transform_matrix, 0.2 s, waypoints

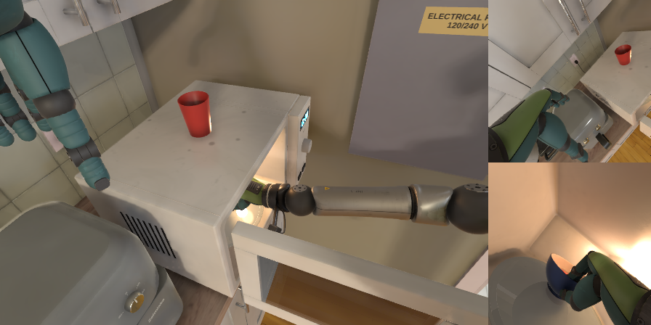R 709 315 53, 51 47 -73, 54 49 69, 2, tips 16 27 124, 22 45 124, 5 43 122, -13 47 121, -28 55 109. L 433 493 502, 0 0 -100, -91 -42 0, 96, tips 15 12 123, 21 -106 124, 4 -106 125, -13 -107 122, -28 -104 102. Camera 200 422 630, 71 -26 -65, -41 -91 -8
right matrix: -0.675 0.536 0.507 0.709 0.738 0.489 0.465 0.315 0.002 0.688 -0.726 0.053; gripper: 0.002; thumb: 0.016 0.027 0.124; index: 0.022 0.045 0.124; middle: 0.005 0.043 0.122; ring: -0.013 0.047 0.121; little: -0.028 0.055 0.109
left matrix: 0.421 -0.907 0.000 0.433 -0.907 -0.421 0.000 0.493 0.000 0.000 -1.000 0.502; gripper: 0.096; thumb: 0.015 0.012 0.123; index: 0.021 -0.106 0.124; middle: 0.004 -0.106 0.125; ring: -0.013 -0.107 0.122; little: -0.028 -0.104 0.102

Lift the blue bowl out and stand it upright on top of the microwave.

right matrix: -0.675 0.529 0.514 0.708 0.737 0.485 0.470 0.314 -0.001 0.696 -0.718 0.055; gripper: 0.000; thumb: 0.016 0.029 0.124; index: 0.021 0.046 0.124; middle: 0.004 0.044 0.122; little: -0.028 0.056 0.109
left matrix: 0.421 -0.907 0.001 0.433 -0.907 -0.421 0.000 0.493 0.000 -0.001 -1.000 0.502
